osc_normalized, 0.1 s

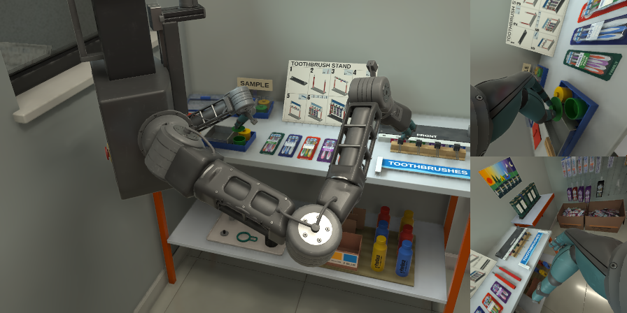R 606 -186 341, 18 74 -65, 86 -44 -27, 96, tips 15 -12 123, 21 106 124, 4 106 125, -13 107 122. L 410 427 99, -32 47 -82, -82 -57 -1, 3, tips 15 -34 124, 16 -59 126, 7 -45 64, -10 -43 56. Base. Camera -86 -1053 871, 26 82 -51, 94 -33 -6

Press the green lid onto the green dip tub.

[0.000, 0.000, 0.000, 0.000, 0.000, 0.000, -1.00, 0.000, 0.000, 0.000, 0.000, 0.000, 0.000, 0.000, 0.000, 0.000, 0.000, 0.000, 0.000, -0.001, 0.001, -0.015, 0.000, 0.000, 0.000, 1.00, 0.001, 0.006, 0.000, 0.000, -0.006, 0.000, 0.000, 0.000, 0.000, 0.000, 0.000, 0.000, 0.000, 0.000, 0.000]
